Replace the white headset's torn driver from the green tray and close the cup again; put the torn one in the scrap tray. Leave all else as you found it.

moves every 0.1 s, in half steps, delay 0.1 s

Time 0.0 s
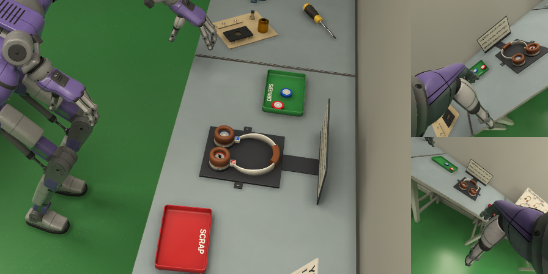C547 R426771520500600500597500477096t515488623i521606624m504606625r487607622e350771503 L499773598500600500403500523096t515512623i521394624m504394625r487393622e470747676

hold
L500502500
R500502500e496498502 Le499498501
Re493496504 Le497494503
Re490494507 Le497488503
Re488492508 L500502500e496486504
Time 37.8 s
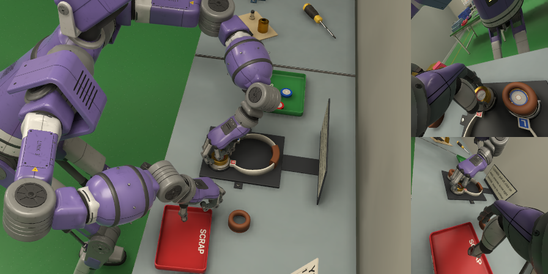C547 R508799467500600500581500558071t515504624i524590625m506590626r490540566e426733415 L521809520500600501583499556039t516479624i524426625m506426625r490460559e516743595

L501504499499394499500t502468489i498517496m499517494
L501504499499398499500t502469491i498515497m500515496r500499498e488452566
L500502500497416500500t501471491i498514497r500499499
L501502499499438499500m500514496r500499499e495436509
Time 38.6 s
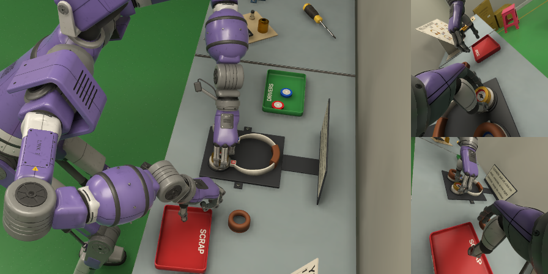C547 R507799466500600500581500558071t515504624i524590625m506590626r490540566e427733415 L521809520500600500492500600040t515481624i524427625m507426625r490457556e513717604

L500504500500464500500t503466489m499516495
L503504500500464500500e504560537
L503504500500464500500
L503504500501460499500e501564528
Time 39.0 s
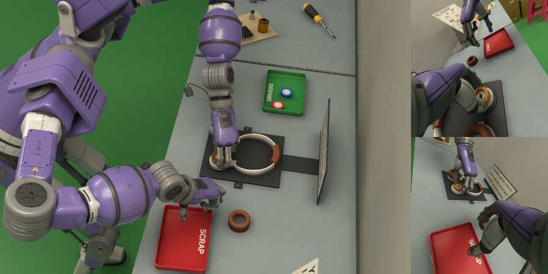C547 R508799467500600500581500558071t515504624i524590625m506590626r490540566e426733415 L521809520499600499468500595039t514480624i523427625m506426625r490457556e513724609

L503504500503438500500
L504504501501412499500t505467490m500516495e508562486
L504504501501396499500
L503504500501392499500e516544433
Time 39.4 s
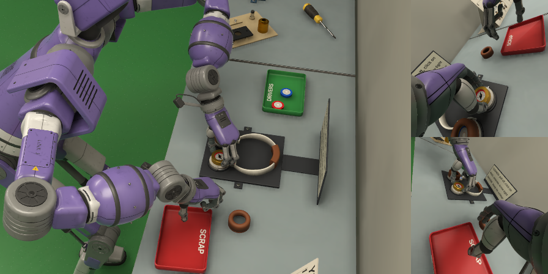C547 R508799467500600500581500558071t515504624i524590625m506590626r490540566e427732415 L521809520499600499430500571039t515480624i523427625m506426625r490457556e514734609

L501504501501392499500
L501504501501392499500e509528399
L501504501503392500500e505522401
L501504501503396500500
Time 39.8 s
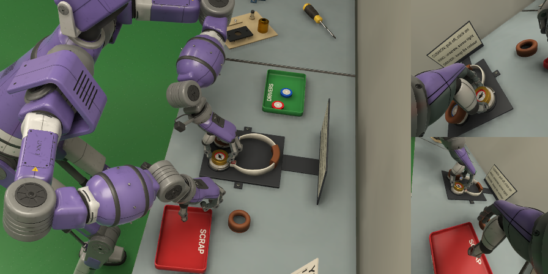C547 R508799467500600500581500558071t515504624i524590625m506590626r490540566e426733415 L521809519500600498400500504040t515481624i523427625m506426625r490457556e516741594

L501504501503408500500e494528424
L499504501504430501500e495506441
L499504501504460501500
L499504501503482500500
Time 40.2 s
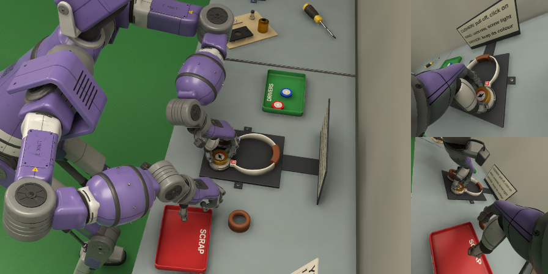C547 R508799466500600500581500558071t515504624i524590625m506590626r490540566e426733415 L521809519500600499415500447040t516480624i523427625m506426625r490457556e515745578

hold
hold
L500500500500500500500
hold
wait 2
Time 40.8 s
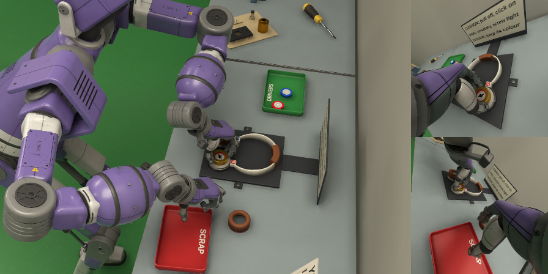C547 R508799467500600500581500558071t515504624i524590625m506590626r490540566e426733415 L521808519501600499416500445040t516480624i523427625m506426625r490457556e515745577

L500502500t503471492i499514497m500514496
L501504501501502501500t501486498i499506499m500506499
Lt500501500i500499500m500500501e500492497
L500500500501502501500m500499500
L500498500t500501500i500498500m500498500e501480496
L499494501501504501500t500501500i500498500m500498499e503476500
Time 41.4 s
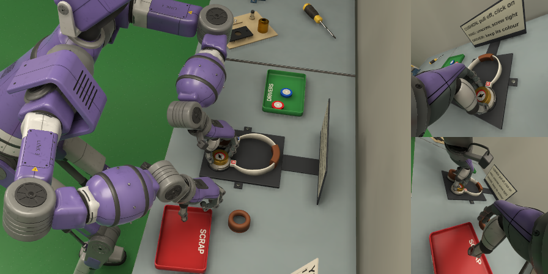C547 R508799466500600500581500558071t515504624i524590625m506590626r490540566e426733415 L521809520500600500416500446044t516483624i524425625m506424626r490457556e516743577

L499490501500526500500t500503500i500496500m500496500e503472511
L499490501500552500500t500505500i500495500m500496500r500502504e506470535
L501490501500580500500t500503500i500497500m500498500r500501505e505474559
L501492501500600500500i500499500r500501505e503474585
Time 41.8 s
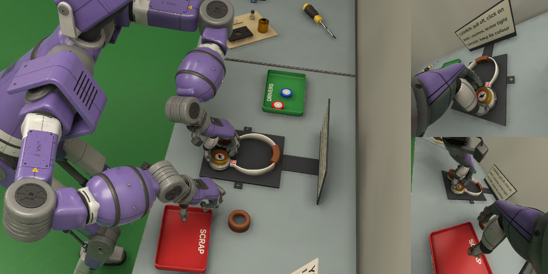C547 R508799466500600500581500558071t515504624i524590625m506590626r490540566e426733415 L521807520500600500407500462050t516486624i524421625m506421625r490458557e516738580

L500496500500614500500r500501506e498472599
L499498501500616500500t499499500r500501505
L499500501499614501500e485470598
L500500500499614501500r500500502
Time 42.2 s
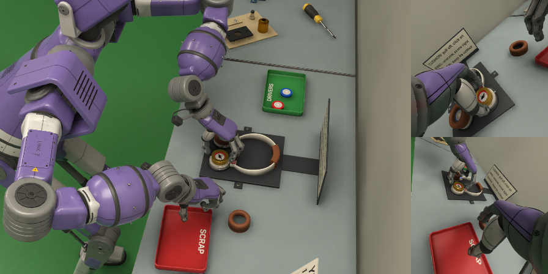C547 R508799467500600500581500558071t515504624i524590625m506590626r490540566e426733415 L521806520500600501406500535052t515487624i524420625m506420625r490460564e516733598

L500500500499606501500e484454553
L500500500499598501500
L501498499499582501500e491424483
L501498499497560500500
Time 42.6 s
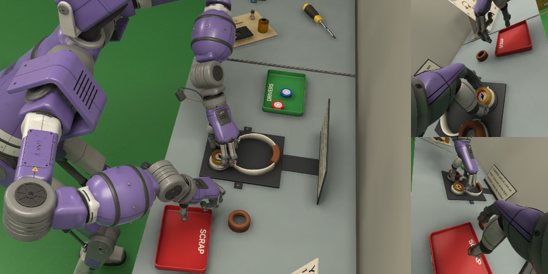C547 R508798467500600500581500558071t515504624i524590625m506590626r490540566e426733415 L521806520500600501457499590051t515486624i524420625m506420625r490460566e513724609

L506496500497542500500e496460472
L506500500500536500500e501506501
L503500500500538500500
L499502501500540500500e508576535
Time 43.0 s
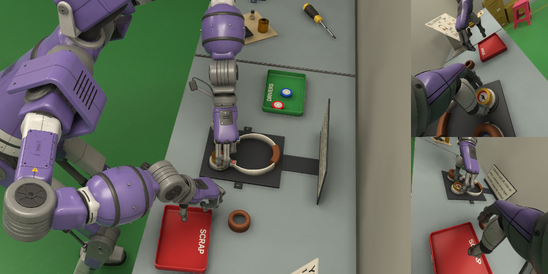C547 R508799466500600500581500558071t515504624i524590625m506590626r490540566e426733415 L521806520500600500491500600051t515486624i524420625m506420625r490460566e512716604

L499500499500554500500e507602528
L500502500500576500500e506616508
L501500501500594500500
L500502503500604500500
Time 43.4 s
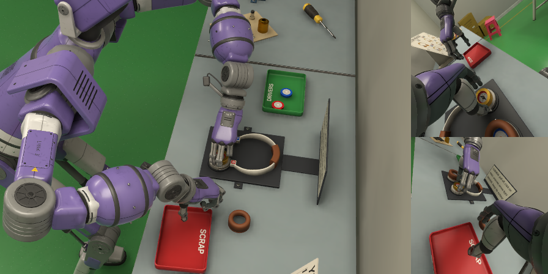C547 R508798467500600500581500558071t515504624i524590625m506590626r490540566e426733415 L521806520500600500537500593051t515486624i524420625m506420625r490460566e514739608

L499500499500606500500
L499502499500594500500
L500506497500576500500e506510426
L501512499501550499500
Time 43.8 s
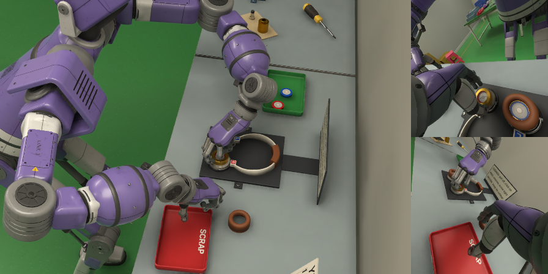C547 R508799466500600500581500558071t515504624i524590625m506590626r490540566e427733415 L521806520499600499584501554051t515486624i524420625m506420625r490460566e516745596

L500512500501528499500
L500508500501512499500
hold
L500502500
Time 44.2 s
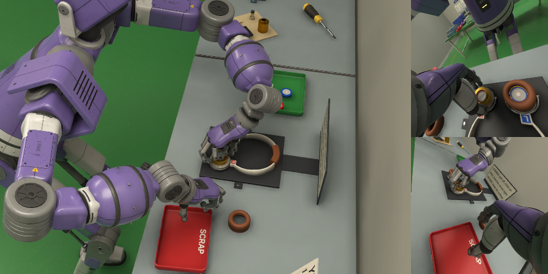C547 R508799466500600500581500558071t515504624i524590625m506590626r490540566e426733415 L521808520499600500595501531051t515486624i524420625m506420625r490460566e516746588

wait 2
Lt500499500i500501500m500501500
Lt500493500i500507500m500507500
Li500508500
L500500500500494500500t501488498i500505499m500505499r500500499
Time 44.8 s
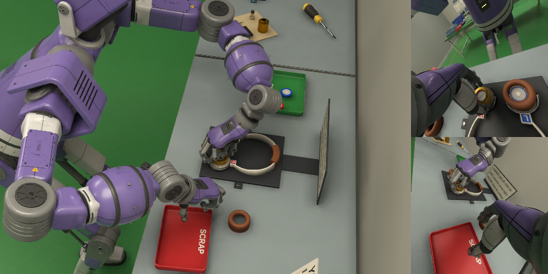C547 R508799466500600500581500558071t515504624i524590625m506590626r490540566e426733415 L521808520500600500595500531045t515483625i524424626m506424625r490460566e516746588

L500502500500474500500t502474493i499510497m500510496r500500497
L500502500500448500500t504459485i498518495m499518493e499494548
L499502501500422500500t505458483i498520495m499520493r500500497
L499502501500406500500t505456482i497523494m499522492r500500497
